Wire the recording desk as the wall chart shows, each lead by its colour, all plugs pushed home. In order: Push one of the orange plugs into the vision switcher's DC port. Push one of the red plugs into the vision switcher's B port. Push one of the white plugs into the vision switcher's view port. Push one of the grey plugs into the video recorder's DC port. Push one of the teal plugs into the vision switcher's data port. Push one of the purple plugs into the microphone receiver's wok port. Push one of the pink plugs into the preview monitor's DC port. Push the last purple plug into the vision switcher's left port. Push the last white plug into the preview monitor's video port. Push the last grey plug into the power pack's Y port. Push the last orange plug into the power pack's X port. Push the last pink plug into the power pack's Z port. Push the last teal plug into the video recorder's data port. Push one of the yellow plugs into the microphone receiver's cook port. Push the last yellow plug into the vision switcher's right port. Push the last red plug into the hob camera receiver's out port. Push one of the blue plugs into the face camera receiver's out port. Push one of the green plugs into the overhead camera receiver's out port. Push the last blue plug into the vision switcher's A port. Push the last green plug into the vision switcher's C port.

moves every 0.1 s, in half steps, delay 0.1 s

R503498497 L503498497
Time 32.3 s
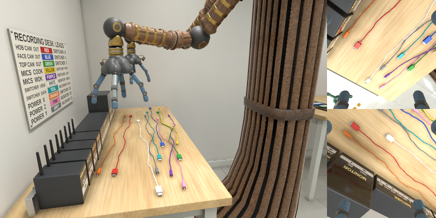C514 R447535592500600500504500400196t500390679i609500679m500609679r391500679e544470630 L452541454500600500496500600195t500610679i610500679m500390679r390500679e546477501

Li503500499r497500499
Li513500495r487500495
Li523500489r477500489
Li529500483r471500483
Li523500484r477500484
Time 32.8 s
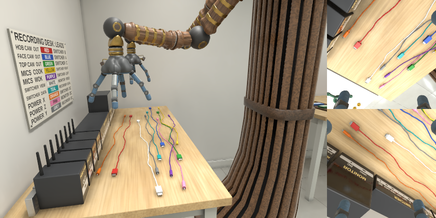C514 R447535592500600500504500400196t500390679i609500679m500609679r391500679e544470630 L452541454500600500496500600195t500610679i627500672m500390679r373500672e546477501

Li513500490r487500490
Li506500495r494500495
Li504500496r496500496
Li502500498m500501500r498500498
Rt500506500i494500500m500494500r506500500 L503500497t500494500m500506500
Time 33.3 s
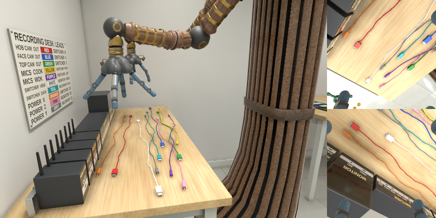C514 R447535592500600500504500400196t500390679i609500679m500609679r391500679e544470630 L452541454500600500496500600195t500610679i643500660m500390679r357500660e546477501

Rt500512500i489500500m500489500r511500500 L505500495t500488500m500512500
Rt500511500i489500500m500489500r511500500 L505500495t500488500m500512500
Rt500508500i489500500m500489500r511500500 Lt500491500m500511500
Rt500505500i489500500m500489500r511500500 Lt500494500m500511500
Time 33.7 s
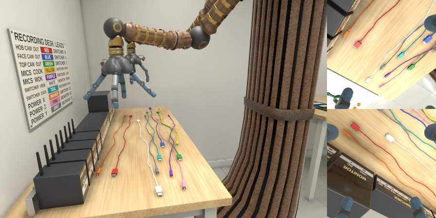C514 R447535592500600500504500400174t500403679i596500679m500596679r404500679e544470630 L453541453500600500496500600172t500596679i643500660m500405679r357500660e546477501

Rt500505500i489500500m500489500r511500500 Lt500495500m500511500
Rt500506500i489500500m500489500r511500500 Lt500495500m500511500
Rt500507500i489500500m500489500r511500500 Lt500493500m500511500
Rt500508500i489500500m500489500r511500500 L503498497t500492500m500511500
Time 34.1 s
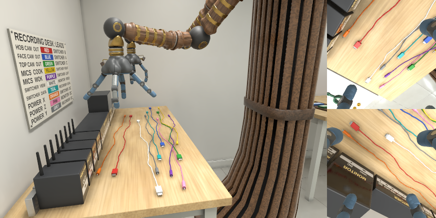C514 R447535592500600500504500400155t500410679i584500679m500584679r416500679e544470630 L453541453500600500496500600154t500590679i643500660m500416679r357500660e546477501

R503494497t500508500i489500500m500489500r511500500 L505498497t500492500m500511500
Rt500509500i489500500m500489500r511500500 L505498497t500492500m500512500
R503496497t500509500i489500500m500489500r511500500 Lt500492500m500512500
Rt500509500i488500500m500488500r512500500 Lt500492500m500512500
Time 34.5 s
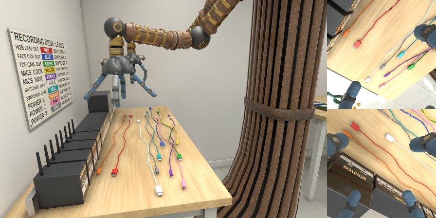C514 R447535592500600500504500400131t500420679i571500679m500571679r429500679e544470630 L453541453500600500496500600130t500579679i643500660m500430679r357500660e546477501

Rt500509500i488500500m500488500r512500500 Lt500492500m500512500
Rt500510500i488500500m500488500r512500500 Lt500492500m500512500
Rt500511500i487500500m500487500r513500500 L501498496t500489500m500512500
Rt500512500i487500500m500487500r513500500 L501496494500502502500t500488499m500513498
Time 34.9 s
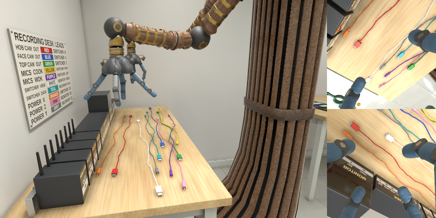C514 R447535592500600500504500400101t500435679i555500679m500555679r445500679e544470630 L453541453500600500496500600101t500567679i643500660m500446679r357500660e546477500

Rt500512500i487500500m500487500r513500500 L498492490498504502500t500488499m500513493
Rt500513500i487500500m500487500r513500500 L495488487497504503500t500488500m500512490e496508489
Rt500513499i487500499m500487499r513500499 L492484483497506505500t500489500m500511486e496512482
Rt500513499i492500499m500492499r508500499 L492482481497510505500t500489498m500511490e496514480
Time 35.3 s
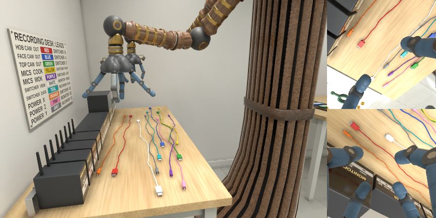C514 R447535592500600500504500400073t500449679i541500679m500541679r459500679e544471630 L452540451499600498499502600073t500553679i643500660m500461671r357500660e546478499

Rt500513500i494500500m500494500r506500500 L490478480495512505500t500488492m500511495e495514478
R503498497t500512500i496500500m500496500r504500500 L489476478495514507500t500490490m500504499e499518474
Rt500501499i497500499m500497499r503500499 L487472478493516508500t500490488m500504499e500520469
Rt500507496i485500494m500485494r515500494 L489472476493518508500t500488491e499522467
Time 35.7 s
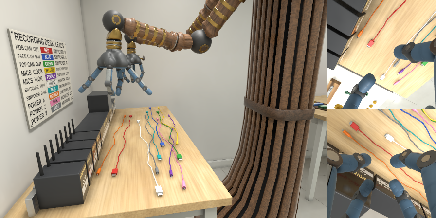C514 R447535592500600500504500400049t500464679i533500679m500533679r467500679e544470630 L448534446493600494510507599046t500537668i643500660m500471663r357500660e547483493

Rt500504500i499500500m500499500r501500500 L490470480493520508500t500490495e501524465
Rt500506498i493500497m500493497r507500497 L490470484491522508500t500494499e504526462
Rt500512496i485500493m500485493r515500493 L493470485489526506500t500502501i501500499m500509495r499500499e508528460
Rt500500502i505500502m500505502r495500502 L496474489489530506500t500506501i503500497m500501500r497500497e509530457
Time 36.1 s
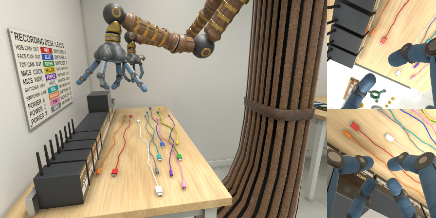C514 R447535592500600500504500400037t500470676i525500676m500525676r475500676e544470630 L446528443487599490524513596035t500528663i643500660m500473662r357500660e548488487

Rt500499501i501500501m500501501r499500501 L496482491489534506500t500501499e513530454
Rt500494504i513500506m500513506r487500506 L498492488489538506500t500495499i505500496r495500496e518532451
L499500484487540507500e522532450
L500508482487542507500i503500497r497500497e526534449
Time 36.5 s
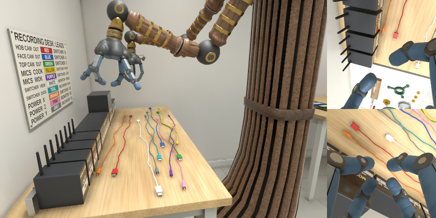C514 R447535592500600500504500400039t500469678i528500678m500528678r472500678e544470630 L444525441480597485548523584034t500528663i644500659m500474662r356500659e552495477

L503516483485544507500e530532447
Ri501500500m500501500r499500500 L503522485485546505500e535532445
L507524486485548505500e535530445
L512526489485550505500e542528446
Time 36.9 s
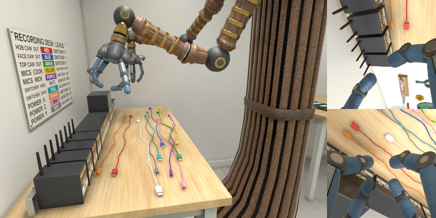C514 R447535592500600500504500400044t500468679i532500679m500532679r468500679e544470630 L444529438470594482572534560032t500526663i646500657m500474662r354500657e559503465

L515530495486550503500e544526446
L521532502486550503500e546524447
L528536504486550501500e550522448
L531538510488550501500e553518450
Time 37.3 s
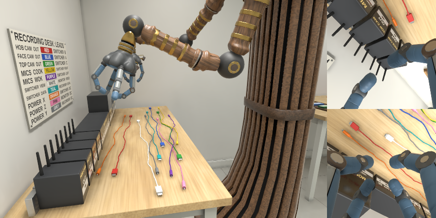C514 R447535592500600500504500400044t500468679i532500679m500532679r468500679e544471630 L447536438462591484588541524032t500526663i646500657m500474662r354500657e569509453

L537542512490550500500e553516452
L544544513490548500500e556514453
L547542508489546498500e556510453
L551540497491542498500
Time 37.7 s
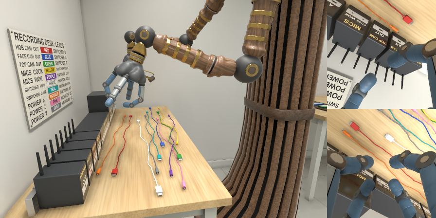C514 R447535592500600500504500400044t500468679i532500679m500532679r468500679e544471630 L455545441458590490590541486032t500526663i646500657m500474662r354500657e582513442

L557538478496534499500
L559534459496526499500
L555526439496518499500
L551520434498510498500
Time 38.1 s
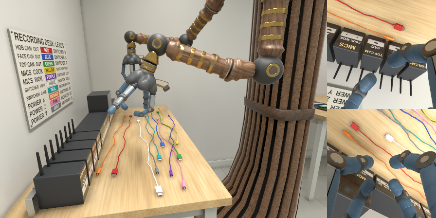C514 R447535592500600500504500400044t500468679i532500679m500532679r468500679e544470630 L466553435457590496585538463032t500526663i646500657m500474662r354500657e596514432

L550516436500506500500e548498484
L551514442500506500500e547498492
L550512448498506498500e543496493
L548510455e540494494
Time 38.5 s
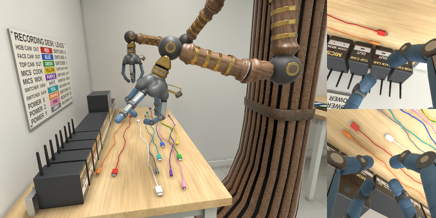C514 R447535592500600500504500400044t500468679i532500679m500532679r468500679e544470630 L477556422458591497582537458032t500526663i646500657m500474662r354500657e608513427

L545508460500504500500e536494496
L542506465500504500500e535496499
L538506469e531496502
L534506476500502500500e525494503
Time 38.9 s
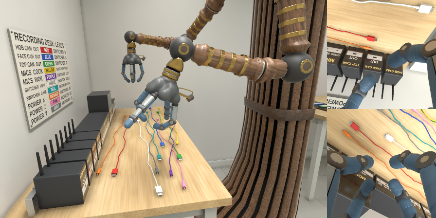C514 R447535592500600500504500400044t500468679i532500679m500532679r468500679e544470630 L486558414458591498581537455032t500526663i646500657m500474662r354500657e618512425

L530504479e523494503
L527504482500502500500e519496502
L522504487e513498503
L516502490500502500500
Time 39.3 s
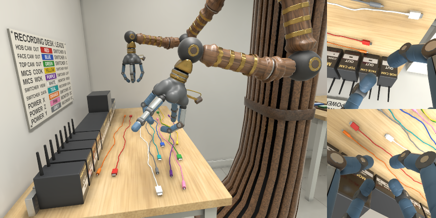C514 R447535592500600500504500400044t500468679i532500679m500532679r468500679e544470630 L493559410458591499581537454032t500526663i646500657m500474662r354500657e625510426

L512500491
L509500494
hold
hold
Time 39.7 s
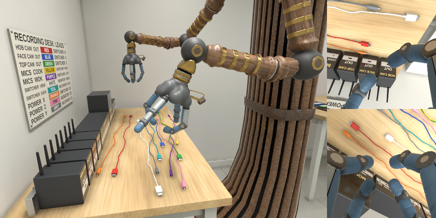C514 R447535592500600500504500400044t500468679i532500679m500532679r468500679e544470630 L494559409458591499580537453032t500526663i646500657m500474662r354500657e626510426

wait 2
R501498496
R500500492500498502500
R499500488
R501502485500498502500e498510488
R500502482501496504500e497514486
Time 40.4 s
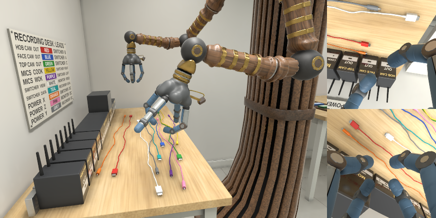C514 R446535591500600500505500400044t500468679i532500679m500532679r468500679e544471629 L494559409458591499580537453032t500526663i646500657m500474662r354500657e626510426

R499504478501496504500e497514484
R499504474501496504500e496514482
R496506470501494504500e496516480
R495506466501494506500e495518478
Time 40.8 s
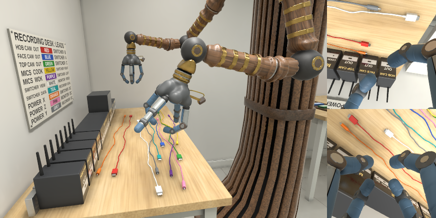C514 R446537587497600500508500400044t500468679i532500679m500532679r468500679e544474626 L494559409458591499580537453032t500526663i646500657m500474662r354500657e626510426

R496508462501494506500e499520476
R496508460499492506500e500522473
R497508458500492508500e500524471
R496508454502492508500e502526469
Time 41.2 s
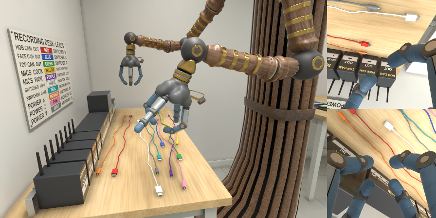C514 R444539578493600500514501401044t500468679i532500679m500532679r468500679e544480620 L494559409458591499580537453032t500526663i646500657m500474662r354500657e626510426

R497508449502492508500e501528465
R497508447500492510500e502528463
R497506446500492510500e506530462
R498506443502490510500e505530458
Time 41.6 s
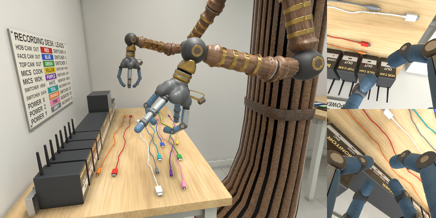C514 R442541567486599500520502402044t500468679i532500679m500532679r468500679e545486612 L494559409458591499580537453032t500526663i646500657m500474662r354500657e626510426

R502508440502490512500e507532456
R502506440501492512500e511532455
R503504438501492512500e512532450
R505504438502492512500e513532448
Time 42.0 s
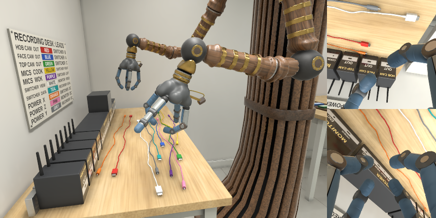C514 R441543556480598499526505403044t500468679i532500679m500532679r468500679e546491605 L494559409458591499580537453032t500526663i646500657m500474662r354500657e626510426

R507504435502490512500e515532448
R507502435502492512500e519532447
R509500435501494514500e523532444
R511498434501494514500e526530441
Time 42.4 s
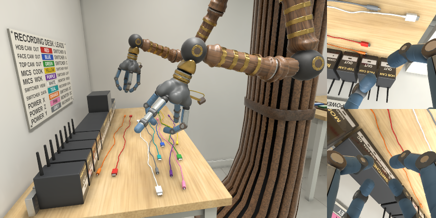C514 R442543542472596499531508405044t500468679i532500679m500532679r468500679e550498593 L494559409458591499580537453032t500526663i646500657m500474662r354500657e626510426

R511496434503494516500e526528439
R510496432501496516500e529528436
R508492433500500518500e531528436
R508490433500502518500e535524435
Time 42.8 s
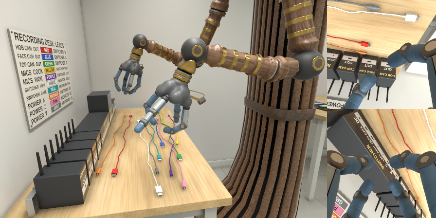C514 R443543528462592499534513407044t500468679i532500679m500532679r468500679e556505580 L494560409458591499580537453032t500526663i646500657m500474662r354500657e626510426

R507490435500506520500e535520435
R506490440498508521500e537518441
R505490446496508521500e538516447
R506490452496508521500e537512453
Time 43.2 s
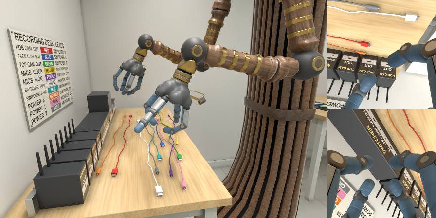C514 R444541513450586500529516406044t500468679i532500679m500532679r468500679e564509567 L494560409458591499580537453032t500526663i646500657m500474662r354500657e626510426

R507490458496510521500e538510457
R508492461496510519500e539510461
R512494463496508519500e540508465
R515496466496508519500e543508470
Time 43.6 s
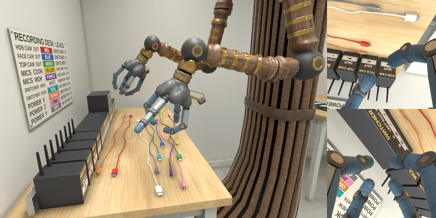C514 R444539503438579501520517403044t500468679i532500679m500532679r468500679e572512558 L494560409458591499580537453032t500526663i646500657m500474662r354500657e626510426

R518496472498508519500e544506474
R523498475498506519500e546506478
R526500478497506517500
R528500480499504516500
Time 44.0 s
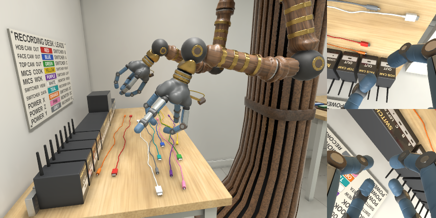C514 R447538497429570503513517402044t500468679i532500679m500532679r468500679e581513552 L494560409458591499580537453032t500526663i646500657m500474662r354500657e626510426

R531502481502504518500e549502490
R536504486502502518500e550500495
R540506487502502518500e555500501
R543506491502500518500e558500504
